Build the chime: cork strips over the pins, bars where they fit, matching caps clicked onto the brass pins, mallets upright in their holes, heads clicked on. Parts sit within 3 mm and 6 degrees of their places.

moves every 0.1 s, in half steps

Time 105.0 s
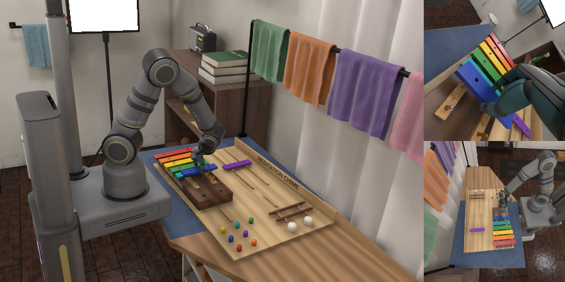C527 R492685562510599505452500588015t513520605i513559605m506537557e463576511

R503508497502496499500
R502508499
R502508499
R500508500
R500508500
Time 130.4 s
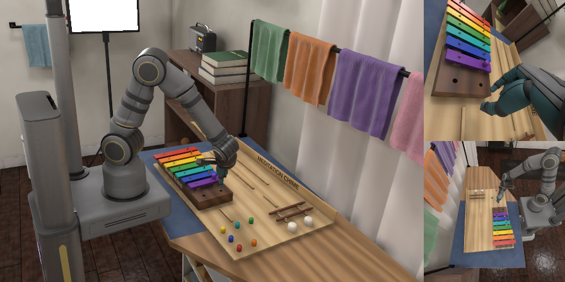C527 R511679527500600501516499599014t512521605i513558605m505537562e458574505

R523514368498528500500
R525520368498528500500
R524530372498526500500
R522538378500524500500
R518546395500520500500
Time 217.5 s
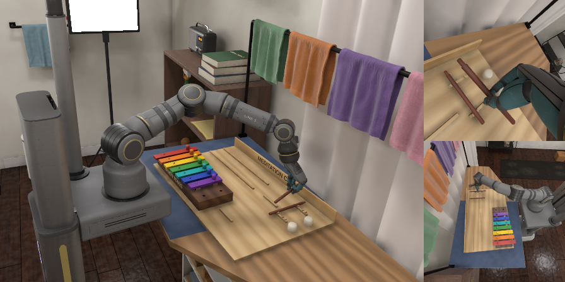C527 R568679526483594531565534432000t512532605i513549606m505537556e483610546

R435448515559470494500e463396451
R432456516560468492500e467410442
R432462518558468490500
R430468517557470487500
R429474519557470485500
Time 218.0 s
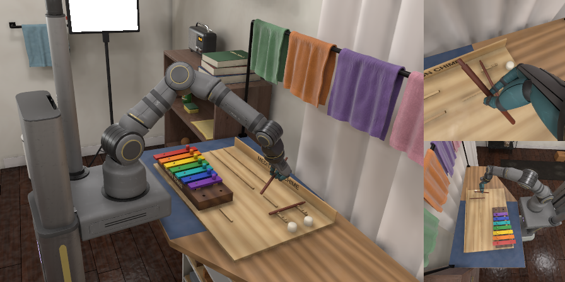C527 R553669531478574564580551469000t512532605i513549606m505537556e475590533

R427478521558470484500
R427484521557468479500
R424488522555468477500
R422492524556470475500
R419498525554470474500
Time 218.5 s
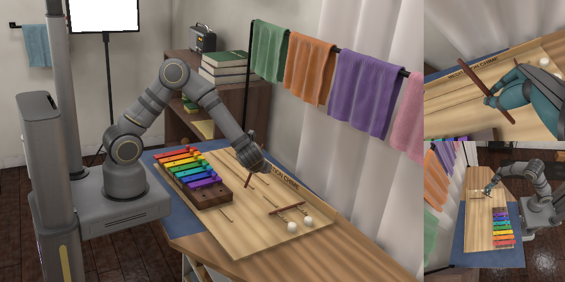C527 R536665536469546583590542510000t512532605i513549606m505537556e474584522

R417504527552470472500
R413512528550468471500e543536486
R417520527549470471500
R425530527544474472500
R444536519535480476500
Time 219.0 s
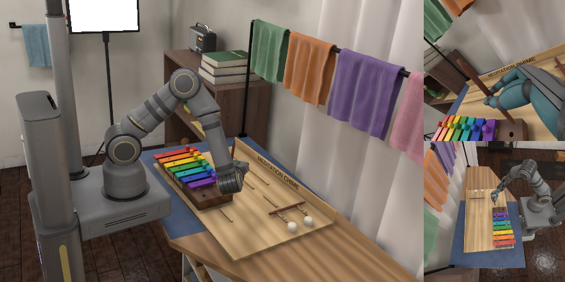C527 R517667543457521588590512541000t512532605i513549606m505537556e482591518

R464540512523486483500
R484532504513490491500e530538487
R495520503
R500506500502498499500
hold
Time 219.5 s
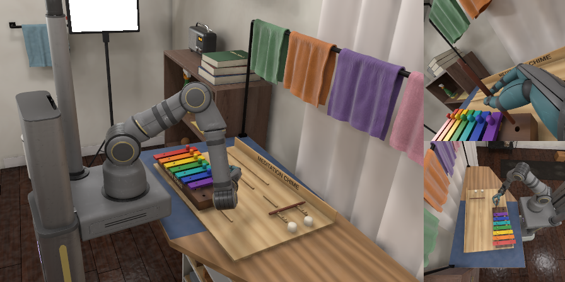C527 R512673544452515587588500548000t512532605i513549606m505537556e488599516

R500500500
hold
Rt502506498m499498500
hold
hold
Rm500499499
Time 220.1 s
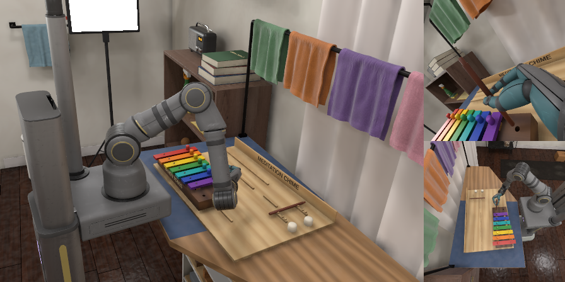C527 R512673544452515587588500548000t513531605i513549606m505535556e488599516

Rt500506498m500499499
hold
hold
hold
hold
hold
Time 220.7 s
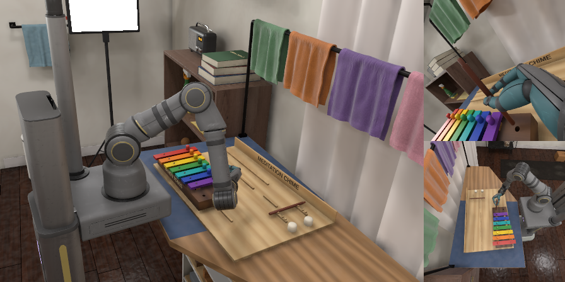C527 R512673544452515587588500548000t513531605i513548606m505534555e488599516

R500502500
R500506502498500500500
R500510502
R499512504496500499500
R500512502
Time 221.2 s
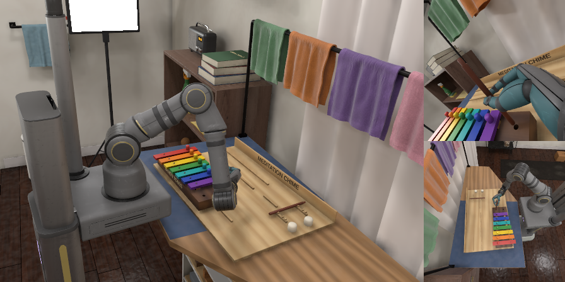C527 R512674545452516586588500548000t513531605i513548606m505534555e489599516

R500512502
R500512500
R500510500
R500508500
R500508500
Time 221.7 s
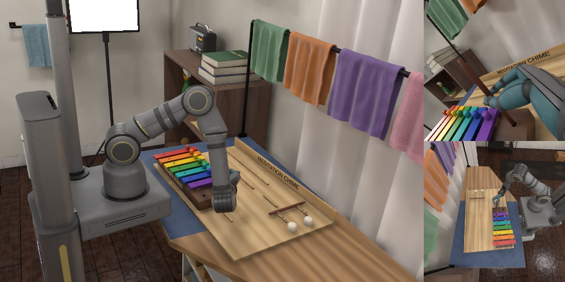C527 R512677545452517586588500548000t513531605i513548606m505534555e490601516

R500508500
R500508500
R500506500
R500508500
R500510498
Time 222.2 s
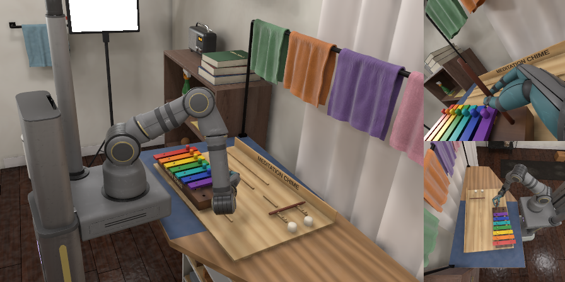C527 R512679545452517586588501548000t513531605i513548606m505534555e491602516

R500512498
R502512500
R502512500
R500514500
R500514500
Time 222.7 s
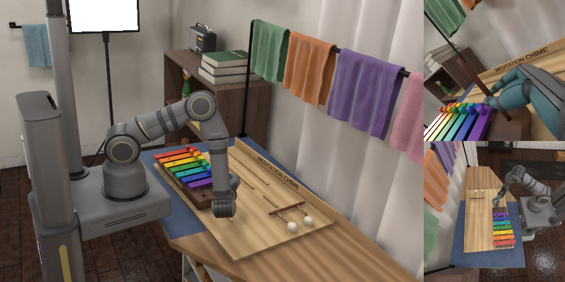C527 R512682545452516586588501548000t513531605i513548606m505534555e492605516

R500514500
R500512500
R500512500
R500512500
hold
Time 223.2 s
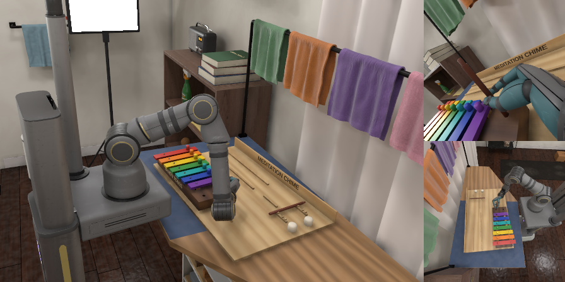C527 R512684545452516586588501548000t513531605i513548606m505534555e493607516

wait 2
Rt501505499i501495499m500499500
Rt500502499i500498499
Rt500499500i500501500m500501500
Rt500499500m500501500
Rt500498500i500502500
Rt500498500i500502500
Rt500495500i499505500m500500501
Rt500492500i499507500m500500502
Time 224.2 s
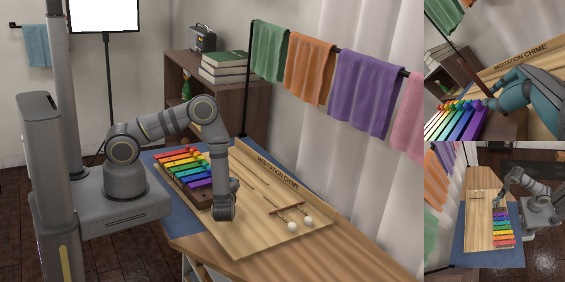C527 R512685545452517586588501548003t513528605i513552606m505534556e494608515

Rm500502504
Rm500501503
hold
Rm500500502
hold
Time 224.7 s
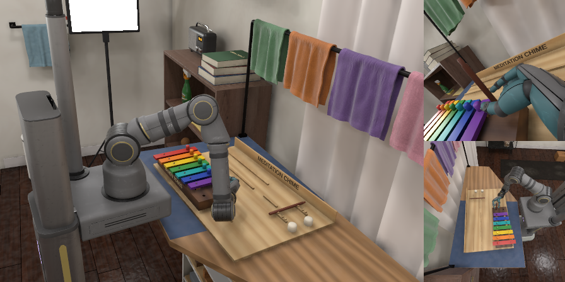C527 R512685545452517586588501548013t513521605i512558606m505535559e494608515

Rm500500502
R502500499
R507496487m500501501
R516492475500500502500m500501501
R532490463489508510500e492480473
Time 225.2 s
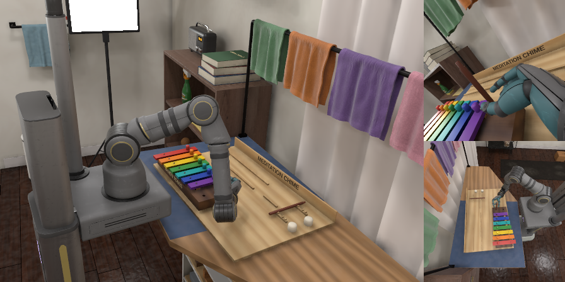C527 R513684542452517586588501548013t512521605i512558606m505536561e494608515

R547492460477516519500m500501501e484466480
R560494466463524526500
R566498475455528532500
R567498486451530533500
R565498489447532530500
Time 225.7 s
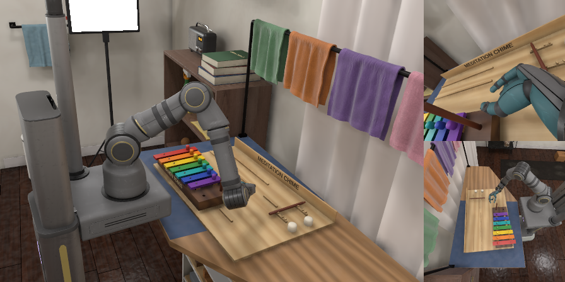C527 R527684536463534587591532526014t512521605i512558606m505536562e488598515

R562498491446532528500
R560498492444532525500
R559498494445532523500
R559498496443532523500
R559500496441532520500
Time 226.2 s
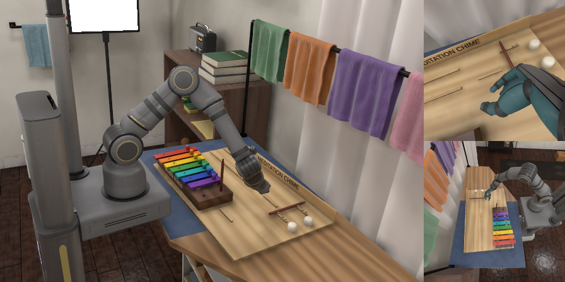C527 R540685534473563573584552486014t512521605i512558606m505536562e479590525

R560502499440532518500e475512576
R560504499439532514500e483530586
R560504499439532512500e489550594
R560504499440532510500e495570596
R562506501438532507500
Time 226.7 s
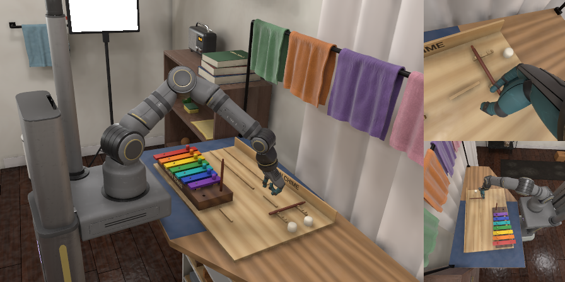C527 R554686533481588544571543445014t512521605i512558606m505536562e476597543

R561510503437532505500
R564516501437532503500
R564522501440532501500
R564528501443532498500
R547534501451526496500
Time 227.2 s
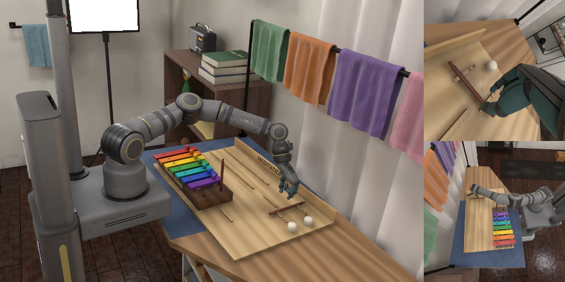C527 R568690532485599504553511416014t512521605i512558606m505536562e481623554

R531538500464518495500
R515528500480510497500
hold
hold
hold
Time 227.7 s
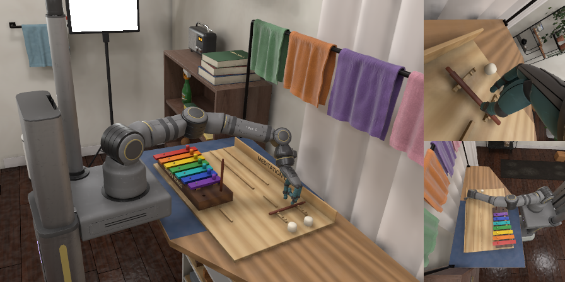C527 R571695532487599492548500412014t512521605i512558606m505536562e485634551

R500512500t500501500i500499500
R500526502
R500536500
R500536500
R500528498
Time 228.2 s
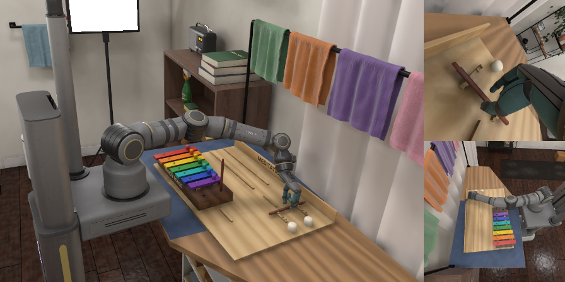C527 R571701532487599493548500412012t513522605i513557606m505536562e486637550

R500522500
hold
R500506500
hold
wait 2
Rt500505500i500493500
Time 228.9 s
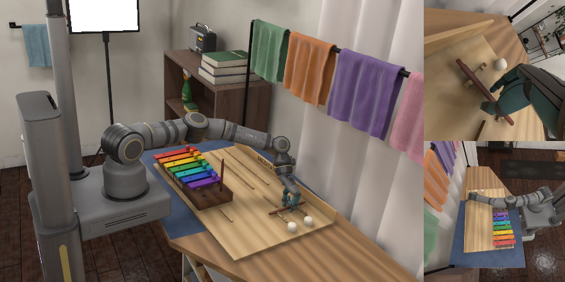C527 R571703532487599493548500412012t513522605i513557606m505536562e486638550

hold
Rt500505500i501493500
Rt500505500i501493500
Rt500505500i501493500
Rt500505500i501493499
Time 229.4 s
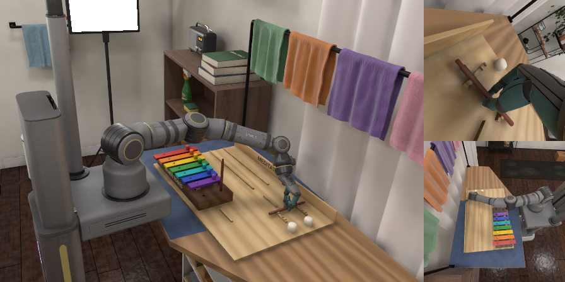C527 R571703532487599493548500412001t513529605i513548607m505537562e486638550

Rt500502499i501495498
Rt500506498i501492497m500500498
R500492500m500500497
R500478500
R500456500506496501500m500500497
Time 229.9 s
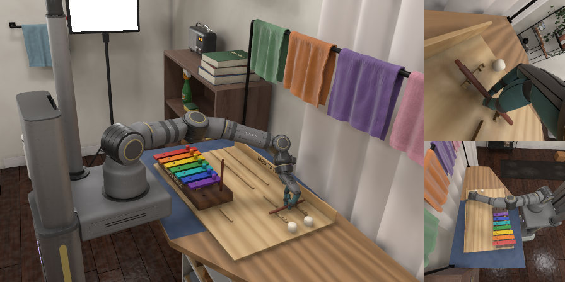C527 R571701532487599493548500412000t512529605i513547606m505537559e486637550

R497434497517490504500
R487416495533480506500e480410516
R473406493548474508500t501506498m500500498
R456408495556468508500
R443416496560466509500
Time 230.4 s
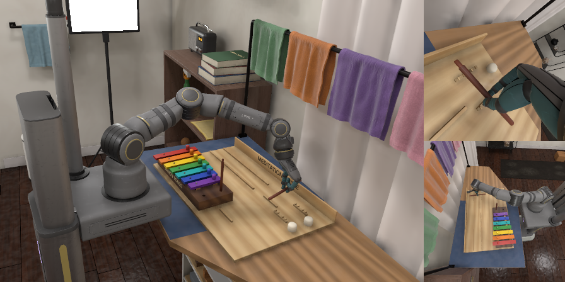C527 R566683532481596520562528426000t513529605i513547606m505537556e481617552

R435428498560464507500
R429440497561464505500
R426450498562464501500
R424458498562464499500e474416423
R422464499563464497500e480434425
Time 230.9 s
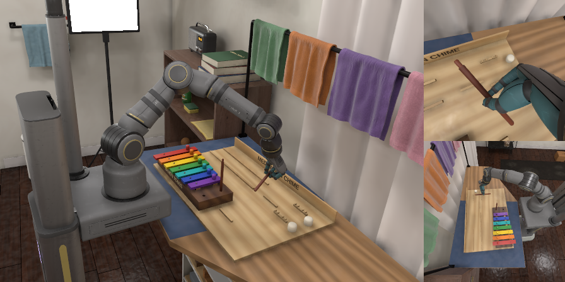C527 R549670533469578554576555465000t513529605i513547606m505537556e474592538

R420470499561464495500
R420476499562464493500
R419480500560464490500
R418486500561464488500
R415490501562464484500
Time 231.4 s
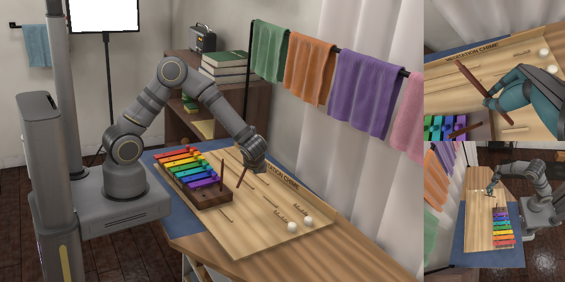C527 R530665534455551574583554514000t513529605i513547606m505537556e472583524

R413494501560464482500
R411498502560464482500
R408506504559464480500
R404512505557464477500e547540479
R406520505553466476500e550548480
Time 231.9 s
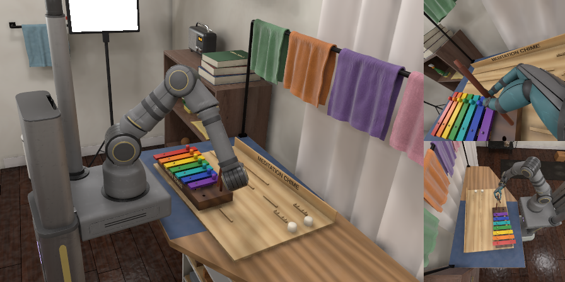C527 R509664535441525576580525554000t513529605i513547606m505537556e478587516

R412530505549470477500e550550471
R431538503540474481500e548550458
R456542501528482486500e540546456
R479534501516488492500e527534466
R494520500
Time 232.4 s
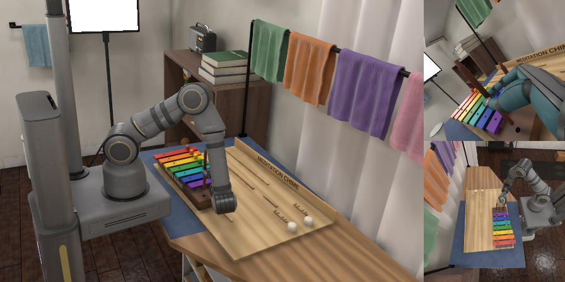C527 R497672536431515571572500569000t513529605i513547606m505537556e488597509

hold
R500502500
hold
hold
Rm500498500
hold
hold
Rm499498500
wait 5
R502504500498500500500
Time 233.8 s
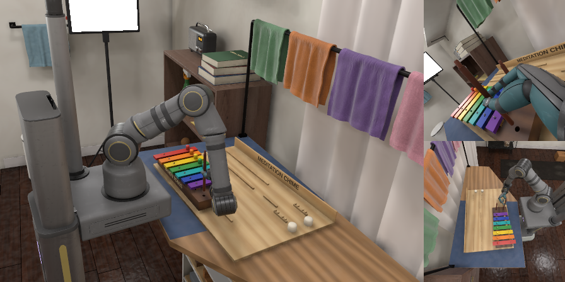C527 R497672536431515571572500570000t513529605i513547606m504534557e488598508

R502510500498500501500
R501514502496500501500
R501516502
R501510502498500501500
hold
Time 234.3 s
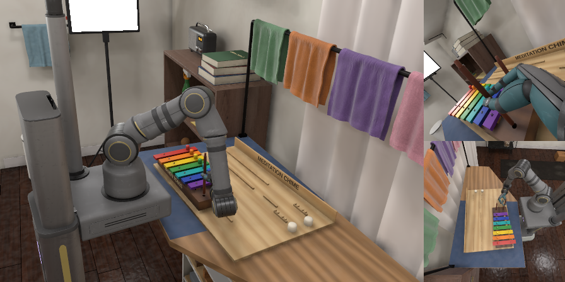C527 R498675536431516571572502570000t513529605i513547606m504534557e489599508

hold
hold
R502502500
R502506500
R502510500
R500510500
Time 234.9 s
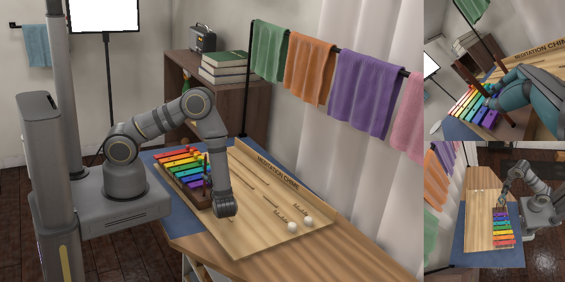C527 R498676536431515571572503570000t513529605i513547606m504534557e490600508

R500508500
R500506500
R502506500
R502508500
R500510500
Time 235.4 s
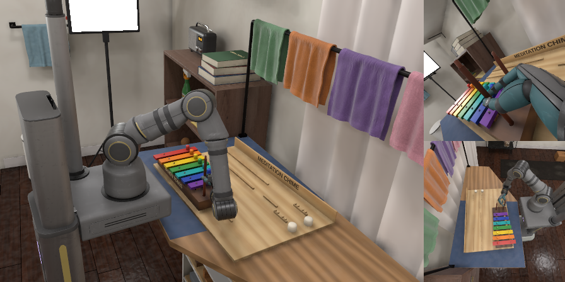C527 R498678536431515571572503570000t513529605i513547606m504534557e491602508

R500512500
R500512500
R500512500498500500500
R500514500
R500514500
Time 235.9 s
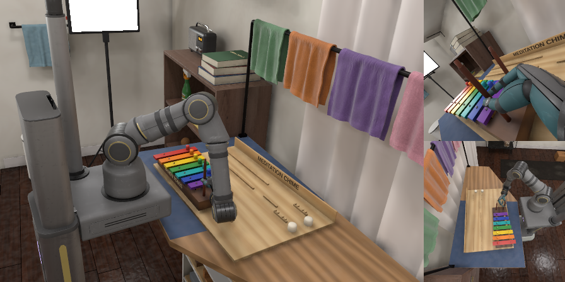C527 R498681536431516570572503570000t513529605i513547606m504534557e492604507

R502514500
R500512500
R500512500
R500512500
R500510500
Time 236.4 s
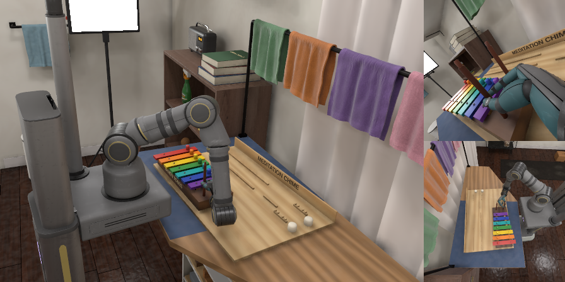C527 R498684536431516571572503570000t513529605i513547606m504534557e493606507

hold
R500502500
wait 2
Rt500503499i500497499m500499500
Rt499500500i500499500m500500501
Rt500499500i500501500m500501500
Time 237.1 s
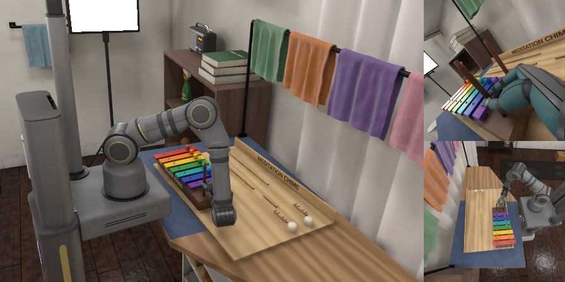C527 R498685536431516570572503570000t512528605i513547606m504533557e493607507

Rt500498500i500502500m500501500
Rt501498500i500502500
Rt500497500i499503500
Rt500493500i499510500m500500502
Rt500488500i499514500m501501503
